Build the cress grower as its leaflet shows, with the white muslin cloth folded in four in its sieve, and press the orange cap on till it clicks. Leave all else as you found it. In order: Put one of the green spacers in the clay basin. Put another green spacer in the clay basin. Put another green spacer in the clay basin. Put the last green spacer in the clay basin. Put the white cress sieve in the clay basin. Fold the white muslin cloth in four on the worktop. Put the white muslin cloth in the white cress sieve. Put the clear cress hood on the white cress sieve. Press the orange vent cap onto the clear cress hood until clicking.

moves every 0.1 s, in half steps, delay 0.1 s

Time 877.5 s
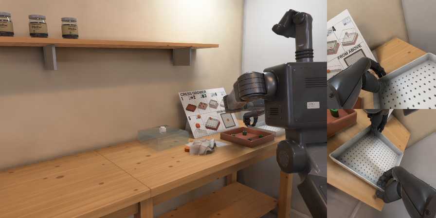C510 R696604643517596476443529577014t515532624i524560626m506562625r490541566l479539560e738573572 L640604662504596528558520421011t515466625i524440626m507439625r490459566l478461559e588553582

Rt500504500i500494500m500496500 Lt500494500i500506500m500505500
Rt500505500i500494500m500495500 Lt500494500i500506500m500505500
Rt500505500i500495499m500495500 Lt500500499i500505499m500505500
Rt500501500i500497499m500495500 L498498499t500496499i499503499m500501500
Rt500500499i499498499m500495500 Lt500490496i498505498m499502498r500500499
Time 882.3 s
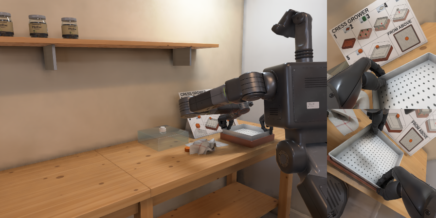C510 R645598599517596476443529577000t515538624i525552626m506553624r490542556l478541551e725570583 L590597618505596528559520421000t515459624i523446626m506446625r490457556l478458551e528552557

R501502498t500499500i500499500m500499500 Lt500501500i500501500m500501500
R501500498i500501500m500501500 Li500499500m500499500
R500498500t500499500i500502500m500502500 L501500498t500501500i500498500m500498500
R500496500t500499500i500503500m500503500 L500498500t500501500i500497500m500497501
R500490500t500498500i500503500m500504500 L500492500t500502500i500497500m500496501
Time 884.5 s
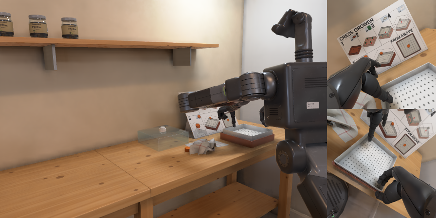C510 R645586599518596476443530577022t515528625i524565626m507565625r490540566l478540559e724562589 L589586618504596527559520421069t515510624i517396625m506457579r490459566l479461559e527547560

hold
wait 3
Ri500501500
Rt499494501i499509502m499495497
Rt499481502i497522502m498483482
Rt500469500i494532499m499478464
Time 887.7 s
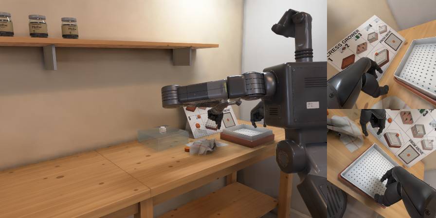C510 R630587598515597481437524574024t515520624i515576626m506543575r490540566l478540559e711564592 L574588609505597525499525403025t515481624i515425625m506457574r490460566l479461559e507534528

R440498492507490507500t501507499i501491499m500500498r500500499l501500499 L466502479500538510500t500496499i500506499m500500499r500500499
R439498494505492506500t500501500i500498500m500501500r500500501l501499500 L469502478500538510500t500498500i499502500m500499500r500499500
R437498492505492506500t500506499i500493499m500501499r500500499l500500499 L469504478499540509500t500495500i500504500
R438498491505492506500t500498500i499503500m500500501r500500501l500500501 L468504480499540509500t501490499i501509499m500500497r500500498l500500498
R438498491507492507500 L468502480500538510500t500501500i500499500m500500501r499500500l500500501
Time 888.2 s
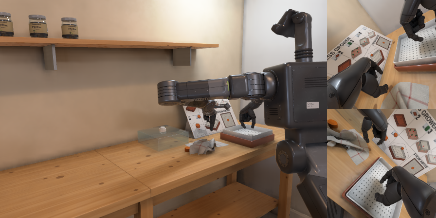C510 R613587597511599487430517569018t515524624i516570625m506544573r490540566l479539559e698565594 L565589604505597523464523410021t515478624i515429625m506456574r490460566l479461559e503529514

R437498492507492507500 L468502480500538510500m500500501l500500501
R437500492507490507500 L468502480500540510500r500500501
R437502492505490506500 L468502480500540510500
R440506492505492506500 L471502479500540510500
R440508492507492507500e459496496 L471502479500540510500
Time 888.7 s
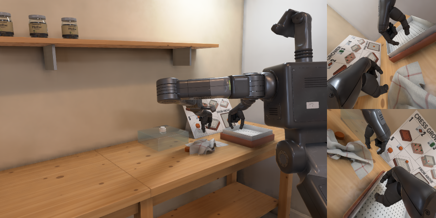C510 R596588595507600493424510564021t515522624i515572625m506543574r490540566l479539560e685565593 L556591599504598521434519427022t515479624i515428625m506456574r490460566l479461560e503526506

R441514493507492507500 L469502478500540510500
R441516493504492508500e462488498 L469502478500540510500
R447518492504492508500e469480503 L471502479500540510500
R456516493505494506500e473472508 L471502479500540510500
R469518495504496505500e481480506 L471502479500538510500
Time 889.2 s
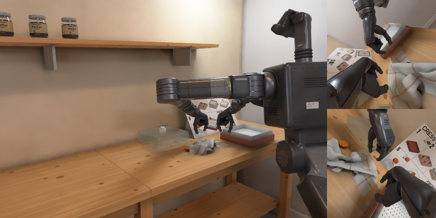C510 R580592594502600498419503559021t515522624i515572625m506543574r490540566l479539560e676562593 L547592594503598520412512454022t515479624i515428625m506456574r490460566l479461560e503525505

R482522497e490488503 L471502479500538510500
R494524498e497494500 L469502481500538510500
R501520498500498500500e500496503 L469502481500538510500
R504512498e500498503 L471504479499536512500
L474508482499534509500
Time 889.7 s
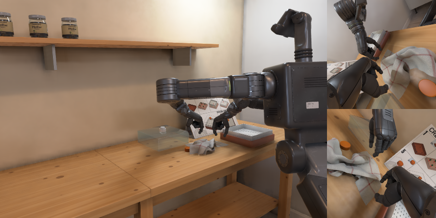C510 R575598594500600500418500557021t515522624i515572625m506543574r490540566l479539560e674559594 L539593589502598520401505486022t515479624i515428625m506456574r490460566l479461560e503526507

L484520489498522506500
L493532493
L500526497499502502500
L501508498
R501498498
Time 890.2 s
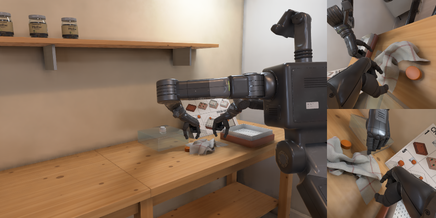C510 R575599594500600500418501557021t515522624i515572625m506543574r490540566l479539560e674559594 L534599587501598519400500503022t515479624i515428625m506456574r490460566l479461560e503527510

hold
hold
R504492498502510501500e495486504 L506488509502492501500
R506486495502520501500e490474508 L511480520502484501500
R509480491500528500500e485478504 L514476525500478500500
R511482491500532500500e481492499 L516484523500480500500
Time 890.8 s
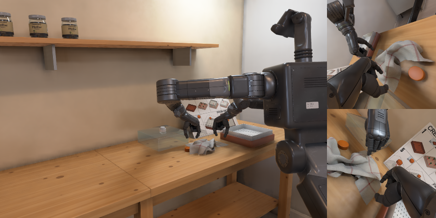C510 R576598594500600500422500562021t515522624i515572625m506543574r490540566l479539560e673556595 L535597589499598520400500498022t515479624i515428625m506456574r490460566l479461560e503526510

R510484492500530500500 L511504515500488500500
R507490493500526500500 L505520506
R503508495500516500500 L503520500500498500500
R502524497
R504522498
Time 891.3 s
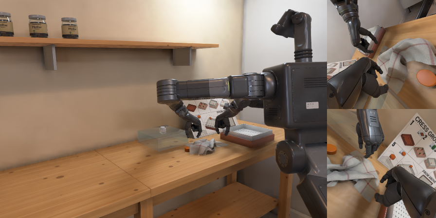C510 R577596592500600500438500578021t515522624i515572625m506543574r490540566l479539560e670556594 L537599592498598519401500488022t515479624i515428625m506456574r490460566l479461560e503527512

L501496498
R503500500500500500500
hold
hold
L501498498506492502500
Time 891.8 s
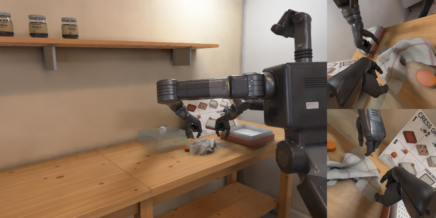C510 R577599592500600500438500579021t515522624i515572625m506543574r490540566l479539560e670558593 L537599592498598519401500488022t515479624i515428625m506456574r490460566l479461560e503527511

L498500499511482505500
L500502497517474507500
L500502497519472508500
L498502499520470509500
L497502500520470509500
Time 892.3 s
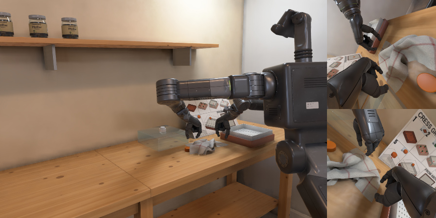C510 R577599592500600500438500579021t515522624i515572625m506543574r490540566l479539560e670558593 L536600592490595528404498472022t515479624i515428625m506456574r490460566l479461560e503526504

L498502499520468507500
L498502499520470507500
L501500498518474505500
L503500500514482505500
L503498500508490503500
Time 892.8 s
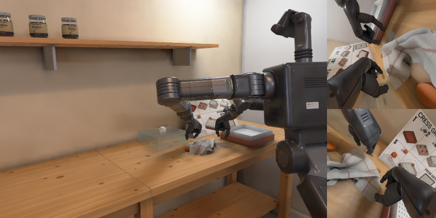C510 R577599592500600500438500579021t515522624i515572625m506543574r490540566l479539560e670558593 L534601593475589539415499448022t515479624i515428625m506456574r490460566l479461560e503525496

L503498500
hold
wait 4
L504498498
hold
hold
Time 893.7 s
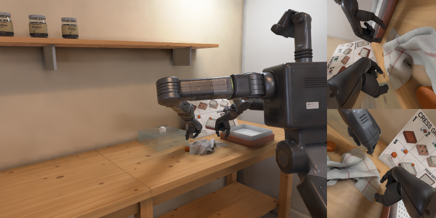C510 R577599592500600500438500579021t515522624i515572625m506543574r490540566l479539560e670558593 L534601593472587541417500444022t515479624i515428625m506456574r490460566l479461560e503525496

hold
R501518496 L503514500
R499536494 L502532501
R501546496502500501500 L502538501501500498500
R501538498 L502530501
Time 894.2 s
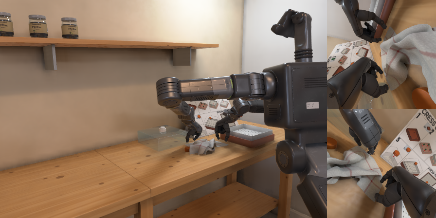C510 R577604591500600500438500579021t515522624i515572625m506543574r490540566l479539560e670560592 L535605593472587541417500444022t515479624i515428625m506456574r490460566l479461560e503525497

R504528498 L501522498
R502516497 L501518496
R501514498t500499501
Rt500501501i500497500 Lt502500501
R502514501t501506500i501493499m500500498r500500497l500500498 L500512500t503500501
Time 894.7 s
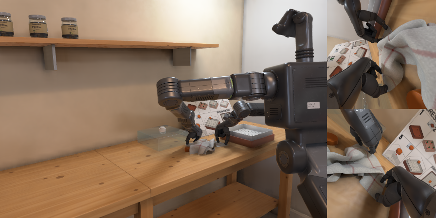C510 R577608591499600501438499578020t514523624i515573625m506543574r490540566l479539560e670562591 L535608593473586542417501444022t513479624i514428625m506456574r490460566l479461560e503526499

Rt502507499i501492499m500500497l501500497 Lt504500501
Ri501494499m500500497r500500497
Rt502504500i500499500m500500497r500500497l501500498 Lt505501501i501501501
Rt502502500m500500497r500500497l500500498
Rt502501501i499502501m500501498r500501498 Lt506501501
R502512504t502500501i499503501m500501500r500501500 Lt506501500i502500500
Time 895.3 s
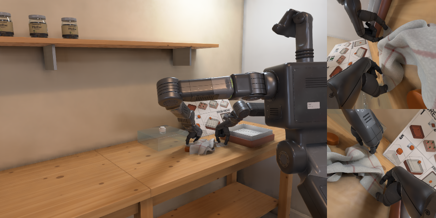C510 R577608591500600500438500578014t513526623i516566624m506543569r490540562l479539556e670562591 L535608593473586542417501444021t513478625i514428626m506456574r490460566l479461560e503526499

R502508504m500500502l500500501 L500510500
R504506505r500500502e502496501 L500508500t506501500
Rm500500502l500500502e502496501 Lt506501500
R503508502m500500502r500500502 Lt506501500
hold
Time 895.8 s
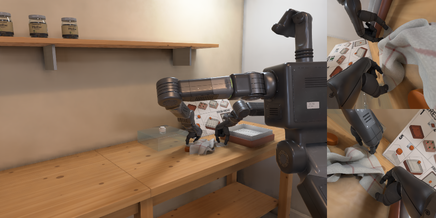C510 R577607591500600500438499578017t514524624i515569625m506543571r490541563l479539557e670562591 L535607594473586542417501444022t515479624i516428625m506456574r490460566l479461560e503526499

Rm500500502l500500501
Rt501503500i500498500r500499501 Lt503498501i499502500
Rt502511498i501491498m500501500r500499500 Lt501492500i499508500
Rt503520495i503482495m500500497r500500497l501501498 Lt501488500i500512500
Rt503525492i503477492 Lt501487500i501513500
Rt502519494m500500497r500500497l501501498 Lt501489500i501508499
Ri502489496m500500497r500500497l500500498 Lt501496500i501508499
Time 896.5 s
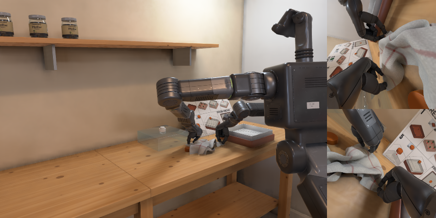C510 R577608591499600501438499578000t516540621i517554621m506543569r490541561l479540556e670562591 L535607594473587542417502444008t514469625i515435627m506456574r490460566l479461560e503526499

Rt501513495i502488496m500500497l500500498 Lt501497499i501510498
Rt501514495i502487495m500500497r500500497l500500498 Lt502489496i503519495m500500498r500500498l500500498
Rt501515494i502485494m500500497r500501497l500501498 Lt503482493i505526491m500500497r500500497l501500497
Rt502516494l500501498 Lt502486495i504521492m500500497r500500497
Rt502517493i503484493m500501498l500501498 Lt501493498i501510496m500500497r500500497l501499497
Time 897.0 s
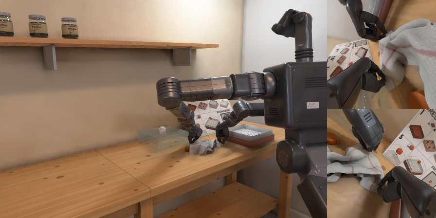C510 R577608591499600501438499578000t516540621i517554622m506543565r490541557l478541553e670562591 L535607594473586543417502444000t516458622i519449624m506456572r490460564l479461557e503526499

Rr499501499 Lt500495499i498508497m500500497r500500497
Rm500501499 Lt500506502i498492502m500500503r500500502l500500502
Rm500501499r499502499 L497508498t500505502i498491502m500501504r500499504l500500502
R503502502t501513495i502487495 L497506498t500500502i500499502m500500504r500500504l500501504
R504496501t501511497i502490497 L498500499i499499502
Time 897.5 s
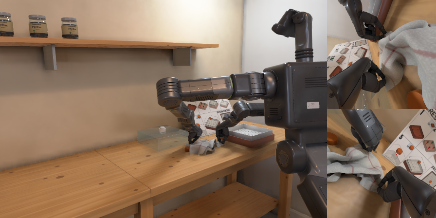C510 R577608591499600501438499578000t516540622i517554623m506545563r490543556l478542551e670562591 L535608593473587542417502444000t515461623i517447624m506457573r490459565l479460558e503526499

R503486500t500509498i501492498 L500488500t500497501i500501501
R502470501t500508498i501493498 L499472502499500502500t500494500i500504499
R500456500 L502458501t500493500i501505499
R503452500 L503454500i500502500
R504464498t500507498i501494498 L504464498t501495498i501505499
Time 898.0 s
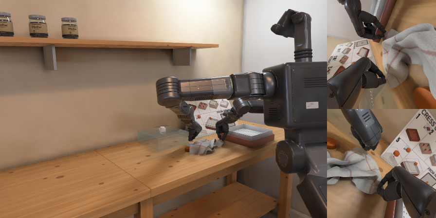C510 R577602591500600501438499579000t516540623i517554624m506545563r490543556l478542551e670560592 L534602594473587541417501444000t514459626i516447626m506456574r490460566l479461560e503525497

L504480498t501498498i500503499
R501494498
Lt502490496i502511496m500500499r500500499l500500499
Rt501506498 Lt501493498i501507498m500500497r500500497l500500497
hold
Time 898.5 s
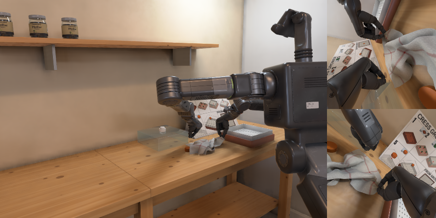C510 R577598591500600501438499579000t515540623i516554624m506545563r490543556l478542551e670558593 L534599593473587541417501444000t515459625i517448626m506456573r490460565l479461559e503524495

Ri501494498 Lm500500497r500500497l501500497
Lt501495498i501504498m500500497r500499498l500499498
Lm500500498l500499499
Lt501496498i501502499m500501500r499499500l500499500
Lt501498499i500498500m500500502r499500502l500500502
Lm500500503r500501503l500501503
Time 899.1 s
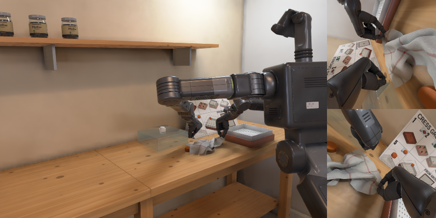C510 R577598591500600501438499579000t516540623i517554624m506545563r490543556l478542551e670558593 L534599593473587541417501444000t514461625i517450625m506457570r490459562l479460556e503524495

Lt500496499m500500503r500501503
Li500499500r500500502
Lm500500502
Li500498500l501500501
hold
hold
hold
hold
Lt501497499
hold
hold
Lt500496499
hold
hold
hold
hold
hold
hold
hold
Lt500497499
hold
hold
Lt500496499
hold
hold
hold
hold
hold
hold
hold
hold
hold
hold
hold
Lt500497499
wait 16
Lt501496499
hold
hold
Lt500496499
hold
hold
Lt500497499
hold
hold
hold
hold
Lt501496499
Lm500500499
hold
Lt500496499
hold
hold
Lt500497499
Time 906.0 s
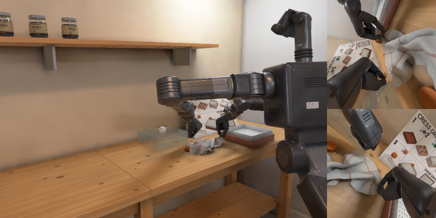C510 R577599591500600501438499579000t516540623i517554624m506545563r490543556l478542551e670558593 L535599593473587541417501444000t514461625i517450625m506457573r490460565l479461558e503524495

hold
hold
hold
hold
Lt501496499l500500499
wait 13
Lt500497499
hold
hold
hold
Lt500496499
Lr500500499
hold
hold
hold
hold
hold
hold
hold
hold
Li500498500
hold
hold
hold
Lt501497499
hold
hold
hold
hold
Lt500496499
Li500499500
hold
Li500498500
hold
hold
hold
hold
Lt500497498
hold
Lt500496499
Lt501494498i501500499m500500499r500500499l500499499
Lm500500498r500500498
L503500500497504498500t501500499i500495501r500500499
L504500501491506496500t500512500i499484502m500500501r500500501l500500501
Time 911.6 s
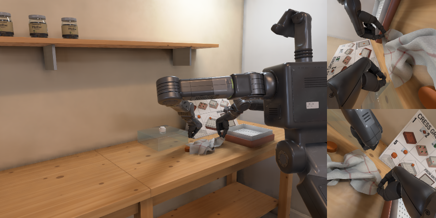C510 R577599591500600501438499579000t516540623i517554624m506545563r490543556l478542551e670558593 L535599593473587541417501444000t514461624i519451625m506456572r490460563l478460557e503524495

L506500502489508495500t500519500i498475502m500500503r500500502
L509500501487510494500t500518500i497477500r500500502
L507502500487512494500t500510500i498486498r500500502l501500501
L507502500487512494500i498495498
L507502500487510494500i499499499
